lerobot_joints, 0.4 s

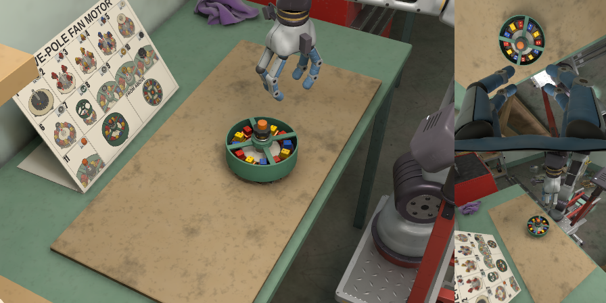R joints -20 -13 96 0 97 140, 608 109 254, 0 0 -100, -50 -87 0, 50, tips 18 -33 147, 18 34 147, -18 32 147, -18 -33 146. Torso joints 138. Base. Camera 240 1013 1005, 35 -63 -70, -88 -48 -1
{"j1.pos": -20.2, "j2.pos": -12.7, "j3.pos": 95.8, "j4.pos": 0.1, "j5.pos": 97.0, "j6.pos": 140.0, "grip.pos": 40, "thumb_x.pos": 18.0, "thumb_y.pos": -32.5, "thumb_z.pos": 146.6, "index_x.pos": 18.4, "index_y.pos": 33.6, "index_z.pos": 146.7, "middle_x.pos": -18.4, "middle_y.pos": 32.5, "middle_z.pos": 146.5, "ring_x.pos": -18.4, "ring_y.pos": -32.8, "ring_z.pos": 146.4, "t1.pos": 138.1, "forward.pos": 0.0, "left.pos": 0.0, "turn_left.pos": 0.0}

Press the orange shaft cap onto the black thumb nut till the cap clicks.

{"done": true}
